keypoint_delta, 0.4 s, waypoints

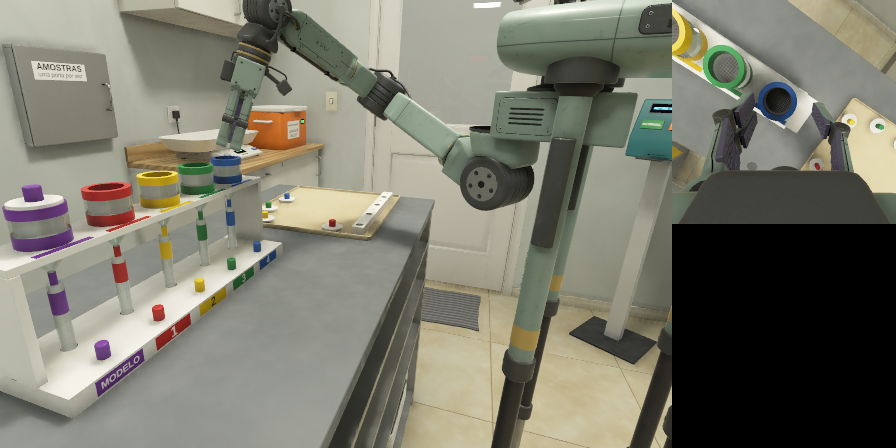R -207 88 787, -32 94 -8, -23 0 97, 72. Base. Camera 343, 1 32 95, 100 -2 0

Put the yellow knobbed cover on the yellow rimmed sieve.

R511504585494499502502499504 B500500500
